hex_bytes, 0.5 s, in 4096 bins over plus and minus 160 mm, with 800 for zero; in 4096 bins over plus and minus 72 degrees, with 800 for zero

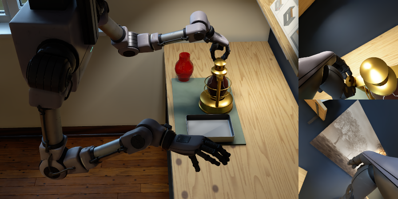R 173 929 852, 61 72 -32, 70 -69 -20, 96, tips 15 -12 123, 26 105 124, 5 106 125, -16 106 122, -40 102 103. L 299 998 1560, 0 100 0, -97 0 -22, 25, tips 15 -27 124, 22 -68 125, 5 -67 125, -11 -40 60, -27 -38 55. Base. Camera 1230, -1 62 78, 100 2 0

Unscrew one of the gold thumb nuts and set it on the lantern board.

8008008008008008000008008008008008008008008008008008008008008008007F581580A7F2801DDCBFC8097EF80D80080080080081380D80080085480080083F800800800
